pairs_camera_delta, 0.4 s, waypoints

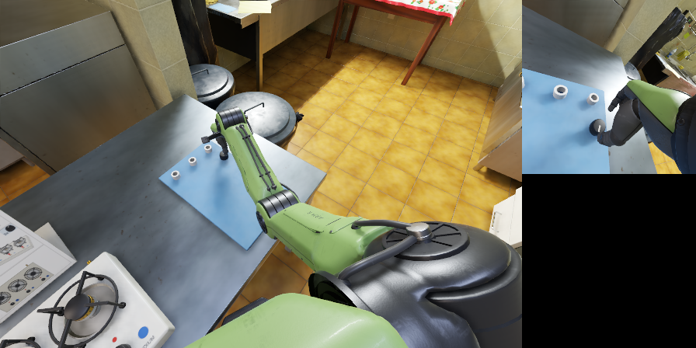R -142 -100 817, 0 58 81, -46 -72 52, 31, tips 15 15 124, 15 78 125, 6 43 74, -10 40 66. Base. Head -26 54. Camera 672, 0 -58 -81

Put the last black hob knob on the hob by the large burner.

position x=-1 y=+21 z=+29 rotation rx=+0.0 ry=-0.1 rz=+0.0 grip=+1 thumb thumb_x=+0 thumb_y=+0 thumb_z=+0 index index_x=+0 index_y=+0 index_z=+0 middle middle_x=+0 middle_y=+0 middle_z=+1 ring ring_x=+0 ring_y=+0 ring_z=+0 | base forward=+0 left=+0 turn_left=+0.0 | head pan=+0.1 tilt=+0.0
